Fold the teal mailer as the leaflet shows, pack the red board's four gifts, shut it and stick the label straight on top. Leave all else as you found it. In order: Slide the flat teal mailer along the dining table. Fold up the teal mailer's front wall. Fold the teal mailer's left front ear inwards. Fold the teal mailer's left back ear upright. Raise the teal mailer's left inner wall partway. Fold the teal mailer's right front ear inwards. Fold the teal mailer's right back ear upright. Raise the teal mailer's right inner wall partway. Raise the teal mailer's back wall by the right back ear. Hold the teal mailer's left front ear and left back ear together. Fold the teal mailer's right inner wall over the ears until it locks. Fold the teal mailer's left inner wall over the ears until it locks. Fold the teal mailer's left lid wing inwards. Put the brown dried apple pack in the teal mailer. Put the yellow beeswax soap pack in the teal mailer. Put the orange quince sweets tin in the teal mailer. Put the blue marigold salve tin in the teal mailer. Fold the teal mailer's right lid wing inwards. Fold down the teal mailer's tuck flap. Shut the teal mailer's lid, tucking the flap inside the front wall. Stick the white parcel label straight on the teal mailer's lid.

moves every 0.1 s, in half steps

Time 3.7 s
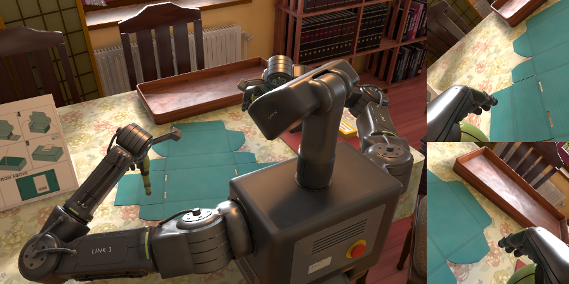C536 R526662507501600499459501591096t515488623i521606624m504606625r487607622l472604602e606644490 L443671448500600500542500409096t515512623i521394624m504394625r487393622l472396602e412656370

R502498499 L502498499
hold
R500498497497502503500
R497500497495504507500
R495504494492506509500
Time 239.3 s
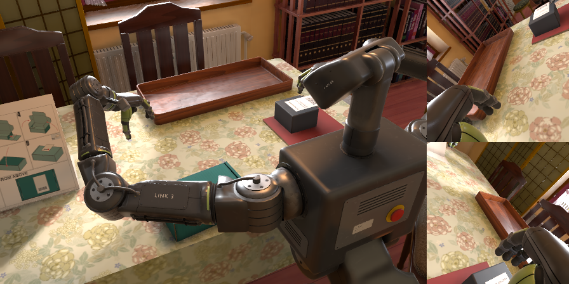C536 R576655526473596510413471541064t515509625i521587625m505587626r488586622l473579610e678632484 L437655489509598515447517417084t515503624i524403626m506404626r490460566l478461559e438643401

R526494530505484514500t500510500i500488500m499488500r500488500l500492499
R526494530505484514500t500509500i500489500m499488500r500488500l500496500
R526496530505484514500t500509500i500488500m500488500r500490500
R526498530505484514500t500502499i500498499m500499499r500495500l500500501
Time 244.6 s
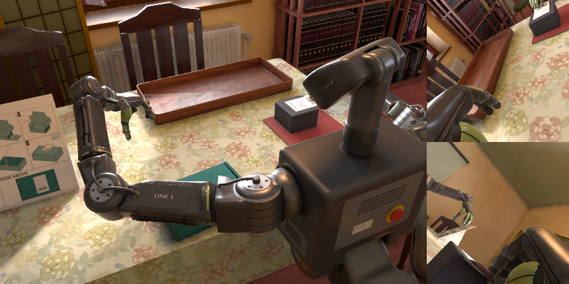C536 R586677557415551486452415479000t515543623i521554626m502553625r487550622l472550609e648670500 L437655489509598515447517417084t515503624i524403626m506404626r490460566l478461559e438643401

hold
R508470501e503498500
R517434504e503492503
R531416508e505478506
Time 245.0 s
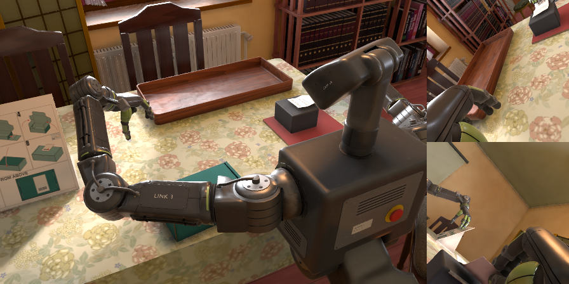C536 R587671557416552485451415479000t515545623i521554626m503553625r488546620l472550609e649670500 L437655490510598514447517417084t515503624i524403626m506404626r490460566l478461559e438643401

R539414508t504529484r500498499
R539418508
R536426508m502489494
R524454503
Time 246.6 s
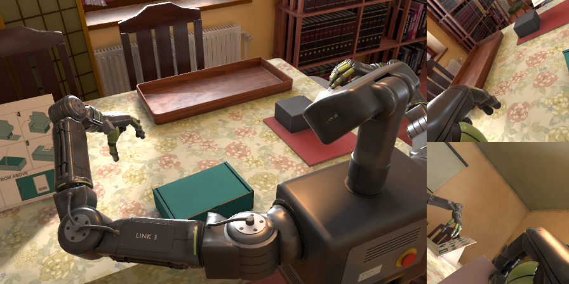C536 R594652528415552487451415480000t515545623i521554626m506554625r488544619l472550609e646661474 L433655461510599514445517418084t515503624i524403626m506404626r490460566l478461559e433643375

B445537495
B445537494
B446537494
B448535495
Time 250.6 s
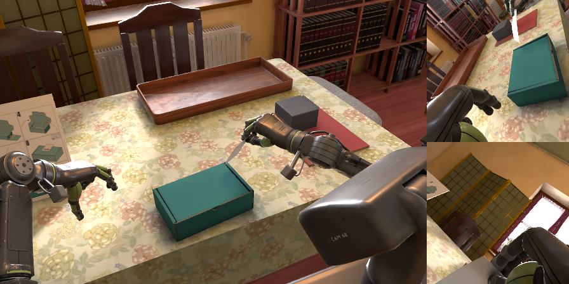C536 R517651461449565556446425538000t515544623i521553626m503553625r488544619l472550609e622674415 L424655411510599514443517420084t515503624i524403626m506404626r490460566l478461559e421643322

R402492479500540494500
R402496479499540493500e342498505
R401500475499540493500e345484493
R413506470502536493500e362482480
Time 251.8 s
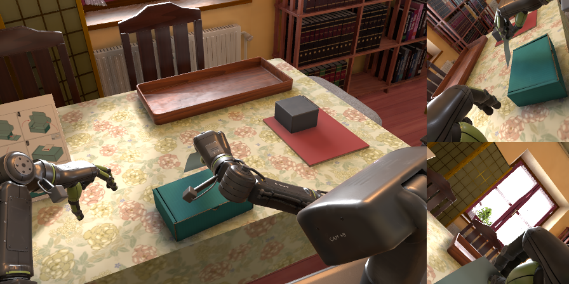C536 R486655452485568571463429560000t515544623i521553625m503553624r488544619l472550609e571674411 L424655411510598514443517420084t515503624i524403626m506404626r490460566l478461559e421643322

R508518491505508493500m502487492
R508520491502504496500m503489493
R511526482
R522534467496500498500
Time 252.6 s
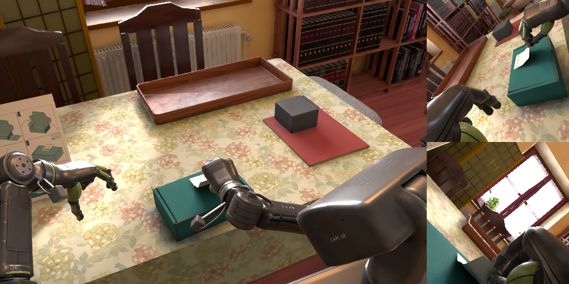C536 R493670441494574567459437566000t516543623i522553625m501552624r488544619l472550609e574682408 L424655411510598514443517420084t515503624i524403626m506404626r490460566l478461559e421643322

R510538484481500490500t502516493i498487494m503493496
R503518497475502487500t500502500i499499500m501499500e482486500
R497504505468502485500t500498500i500502500m500502500r500502500l500502500e474462512
R495498510467502484500t500496500i501503500m499504500r500504500l500504500e475450520
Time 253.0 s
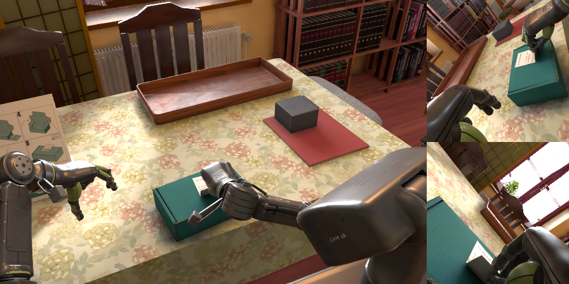C536 R493676439501585552455454576000t515542624i521555626m502553624r488545619l472550609e571680408 L424655411510598514443517420084t515503624i524403626m506404626r490460566l478461559e421643322

R496500511467502484500t500490500i501509499m499509500r499512501l499511500e476448518
R497500508470502484500t500473500i500520499m500517500r499528502l499521501e478450514
R497502508470502484500t501457500i500532499m500527501r499538502l500527502e479450513
R496504511467502484500t501453498i499525500m501521502r500530501l500524501e480450510
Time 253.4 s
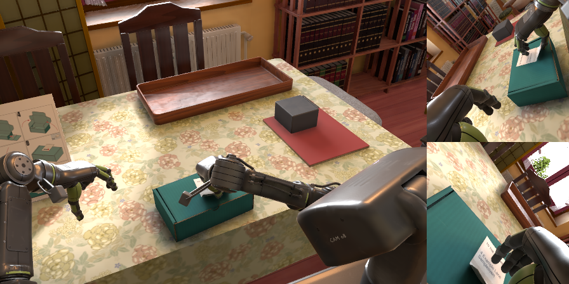C536 R493676440513594531452479585035t515522624i522574625m501570624r487571622l471571610e567669412 L424655411510598514443517420084t515503624i524403626m506404626r490460566l478461559e421643322

R498506513468502485500t501464495i499513500m501514501l500518499e480452507
R497504508470502484500t500481495m502508500r501506500l501510498e477450504
R497506508470502484500t501493498m502505500l501506499e474450501
R497506508470502484500t496500500e475448498
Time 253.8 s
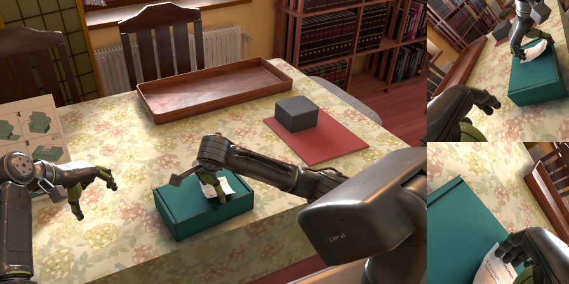C536 R492678442527596504453509588084t516487619i520587625m503587625r488588622l472590609e562658413 L424655411510598514443517420084t515503624i524403626m506404626r490460566l478461559e421643322

R500508506475502487500t501504502e482458497
R504512499489500494500t500512504e497480503
R509514495t501513504e507500505
R510514494500500500500t499512503e510506505
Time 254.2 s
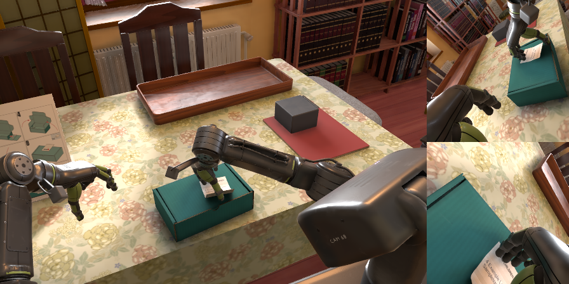C536 R492677442530596499453515587074t515499624i519588625m504587625r488588622l472590609e561652413 L424655411510598514443517420084t515503624i524403626m506404626r490460566l478461559e421643323

R509514492500500500500t499509501e510504505
R509512492500500500500t500513501i502493501m500497500e511500506
R509512492500500500500t501523499i501486500m500494499e508498506
R509512492t502524498i501483500m500493499e507498505
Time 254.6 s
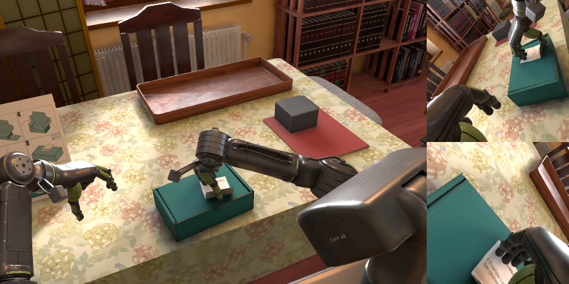C536 R492677441528596502453512587052t515517624i520585625m504583625r488588622l472590609e563651415 L424655411510598514443517420084t515503624i524403626m506404626r490460566l478461559e421643322

R509512489499500498500t501514498i501488500m500498499e507496505
R509510489t500499500i501498500m500502500e505498503
R509508489499500498500t499490501i501503500m500504500e505498503
R508508491500500497500t499488502i501503501m500503501e504498502
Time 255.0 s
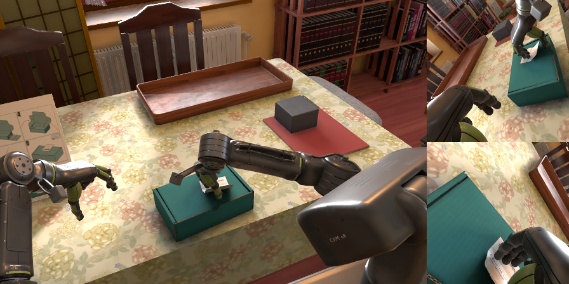C536 R493678439527596503453511588048t516520624i520583625m504584625r488588622l472590609e565649416 L424655411510598514443517420084t515503624i524403626m506404626r490460566l478461559e421643322

Rt499490501i501502501m500503501e504496502
R505508496499500498500t500493500i501502500
R506510498t500495500
Rt500496500i501502500
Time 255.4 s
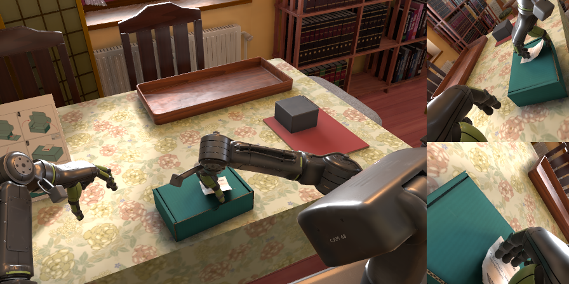C536 R493678439527596503453511588059t515511624i520585625m504586626r488588622l472590609e566649417 L424655411510598514443517420084t515503624i524403626m506404626r490460566l478461559e421643322

Rt500497500
R504502499503500503500t500512499i501485500m500486499r500482500l500481500e505498503 L508500506500502500500t500490500i500509500m500510500
R506492498512502511500t502526496i501479498m500483498e521488511 L521502521498504501500t500488500i500510500m500511500
R507484496520502517500t503538491i500473496m501481497e529486515 L533504535495506504500t500489500i500510500m500511500
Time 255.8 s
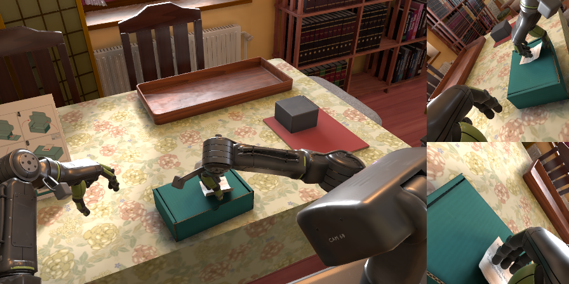C536 R494677439524597507453505588038t515521624i521573625m504575625r488575622l472575610e568648418 L426656413510599513441517421070t515496625i524410626m506411626r490460566l478461559e421643325

R509482495524502519500t503533489i500480495m501487497r500493499l500495499 L537504536497508505500t500490500i500509500m500512500
R510484494526504520500t499491503i501503502m500500501r500496500l500497500 L537504534498508504500t500490500i500510500m500512500
R508488491524502519500i501509503m500499502r500496500l500497500 L535506533497508503500t500490500i500510500m500513500
R508488491524502519500t498488505i500505502m500503502r500496500l500496500 L536506535497508503500t500491499i500512499m500506499
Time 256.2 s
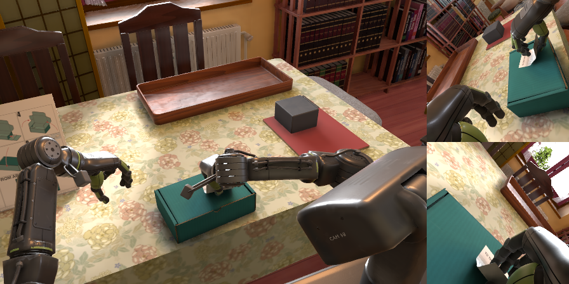C536 R494674439509596527456479588022t517530623i521567625m504567625r488567622l472568609e574648420 L434658422508599510436513424042t515482625i524423626m506427626r490460566l478461559e424643334

R509490492523504520500t499500500i500499500 L537506536498508504500t500492499i500506499m500505499
R512492492523504520500t500507499i500495499m500499500r500496500l500496500 L536506535498506504500t500497500i500506500
R511494491524504519500t500506499i500495500 L537506534497506503500t500498500
R511496488526502520500t499506499i500496500m500498500 L536510532495508504500i500501500
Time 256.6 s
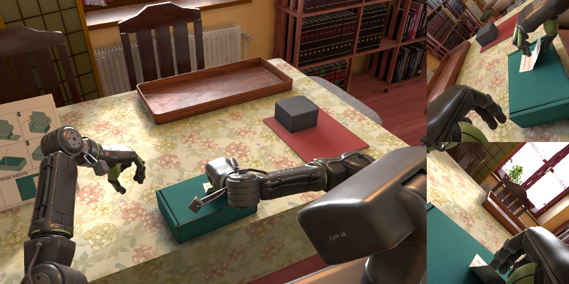C536 R496673438496590544464458583013t517536623i521562625m504566625r488562622l472564609e578651421 L441660430506600507432509428032t515478624i524430626m506430625r490460566l478461559e428642343

R509498486526502520500t498493502i500502501r500503500l500503500e510506502 L538512531497508505500t501489498i499506499m500506499r500500498l500500499
R509498489519502515500t498490502e507502502 L532510525498506504500t500498500i500502500m500501500r499500500l501500500
R506496495509502508500t498488502e499504498 Lt501490498i500506499m500505499r500500498l501500499
Rt498492501 Lt500504501i501497500m500497501r500500501l500500501
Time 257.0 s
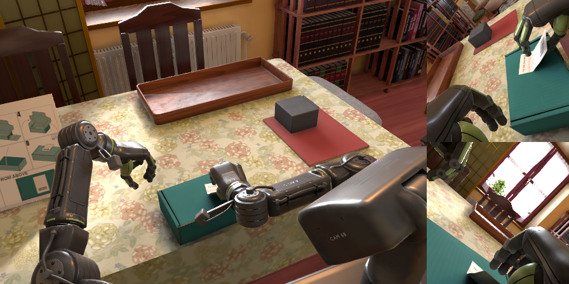C536 R496672436489583554469445578023t515527625i521565625m504565625r488566622l472567609e580653422 L446662434504600505429507430021t516470623i524435625m506434625r490460565l479461559e431642349

Li500497500
hold
Rt499500500 Lm500499500
Rt499501500
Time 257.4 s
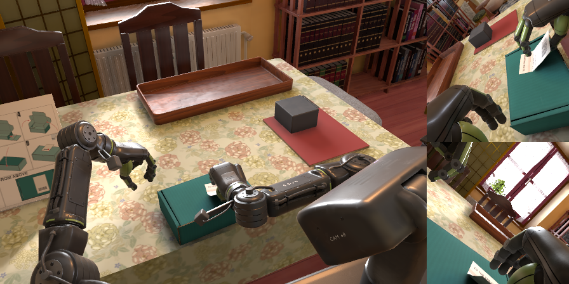C536 R496672436489583554469445578026t515524625i521565625m504565625r488566622l472567609e580653421 L446662434504600505429507430029t515475624i524431625m506431625r490460566l478461560e431642348

R505498496508500506500t499502500 L515504508498502501500
R506500492518502514500t500503500 L531512518497506503500
R508500491523504520500t501503500 L542518524497508503500
R509498492526502520500 L542520524497508503500
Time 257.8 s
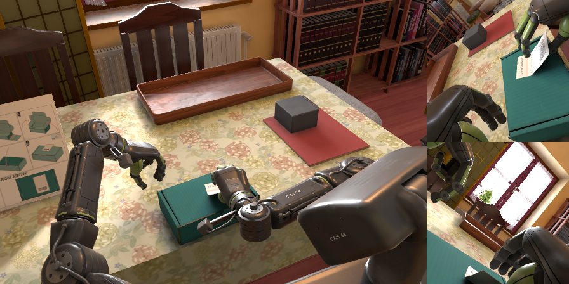C536 R497672436482574565477433570023t515527625i521565625m504565625r488566622l472567609e580655421 L452665438503600503426504433029t515475624i523431625m506431625r490460566l478461560e434643353

R505498493518502514500 L538520522498506504500
L540520521498506504500
R502498499501500502500 L540520521497508503500
L541522523497508503500
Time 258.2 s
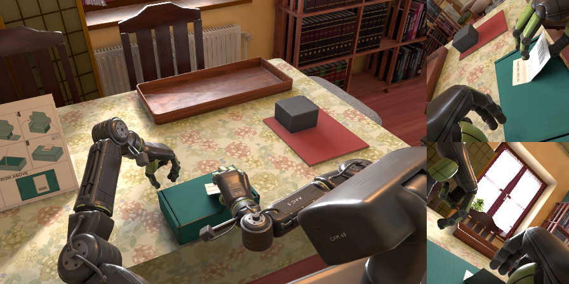C536 R497672435479569569480428566022t515528625i521565625m504565625r488566622l472567609e580657421 L459669443501600501423502437029t515475624i523431625m506431625r490460566l478461560e438644359

L529516515498506504500
L512504505
L503496500500500500500
hold
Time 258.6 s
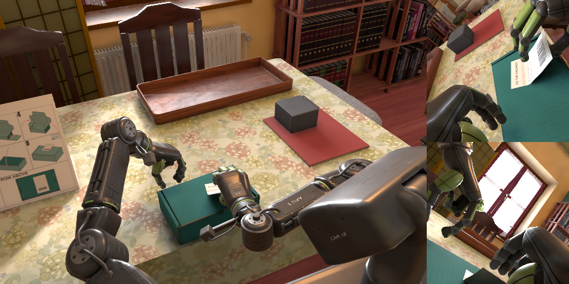C536 R497672435479569569480428566022t515528625i521565625m504565625r488566622l472567609e581657421 L462672445500600500421500439029t515475624i523431625m506431625r490460566l478461560e441645362

L503498497
L517508480
L534522457500504500500
L530532458e474526464
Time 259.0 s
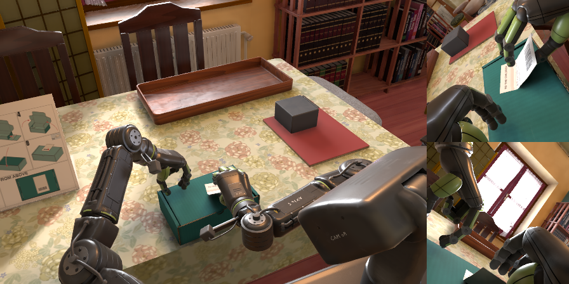C536 R497672435479569569480428566022t515528625i521565625m504565625r488566622l472567609e581657421 L467675439500600500420500440029t515475624i523431625m506431625r490460566l478461560e438648358

L516536478500504500500e487518479
R506496498500504500500 L506526495
R512494492503512500500t500504500i500497500m500499501r500497500l501498500 L503512500
R515492490503512500500t500507500i500495500m500496501r500495500l501495500 L502512499499500498500
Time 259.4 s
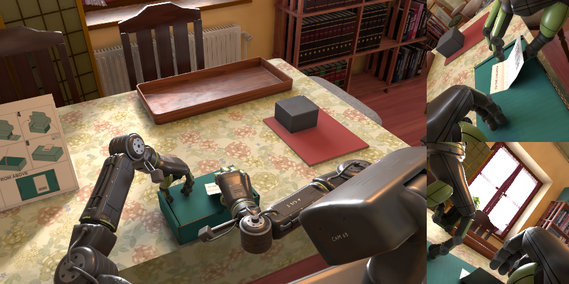C536 R499671434483568571483427566020t515530625i521564626m504565625r488564622l472567609e579657420 L468678438500600501419500441029t515476624i523431625m506432625r490460566l478461560e436650355

R515494490i500495500r500495500 L502512499m500498501
R512496492t500507500i500494500m500494500r500495500l500496500
R508500493t500506500i500494500m500494500r500495500l500496500
R503504495t500506500i500494500m500494500r500495500l500496500e498496501 Lt500500501m501498501
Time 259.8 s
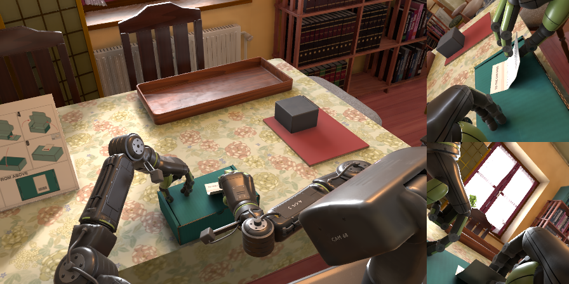C536 R501671433483568571484427567005t515538625i521556626m504558626r488558622l473561609e579657420 L468678438500600501419501441029t515476624i523431625m506432625r490460566l478461560e436650355

R502504496t500506500i500494500m500494500r500494500l500496500 Lm501497501
R503502495t500505499i500495499m500494499r500494500l500496500
R503502495t500506498i500497499m500498499r500493500l500492500 Lm500497501
Rt501514495i499494497m500498498
